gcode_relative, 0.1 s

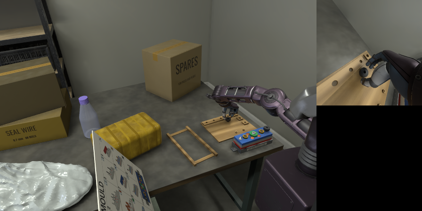R 656 -113 43, -1 0 -100, 40 -92 0, 36, tips 12 15 104, 20 63 106, 6 64 106, -8 34 55, -18 33 50. Base. Camera -256 405 741, 84 -14 -52, -20 -98 -7

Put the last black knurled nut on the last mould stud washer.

G91 G1 X1.0 Y-1.5 Z-4.8
